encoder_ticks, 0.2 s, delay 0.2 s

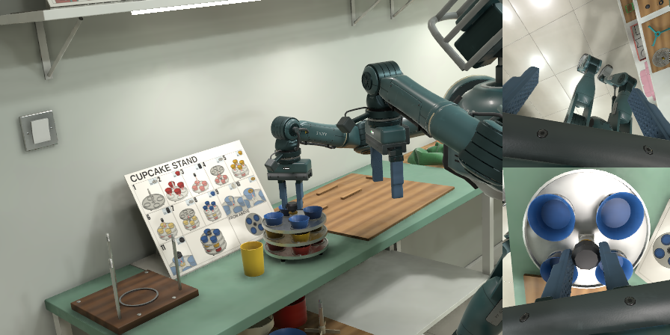R joints 72 21 -60 76 -113 108 150, 545 -128 136, 0 0 -100, 97 -23 0, 32. L joints 126 68 -93 126 -61 106 -104, 310 268 302, 0 0 -100, 26 -97 0, 110. Torso joints 385. Base. Camera 366 1520 689, 16 -95 -26, -98 -14 -10
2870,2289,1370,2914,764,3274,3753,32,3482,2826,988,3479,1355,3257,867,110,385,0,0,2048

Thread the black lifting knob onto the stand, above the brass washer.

2878,2298,1351,2921,775,3259,3727,22,3481,2826,987,3479,1355,3256,867,110,385,0,0,2048
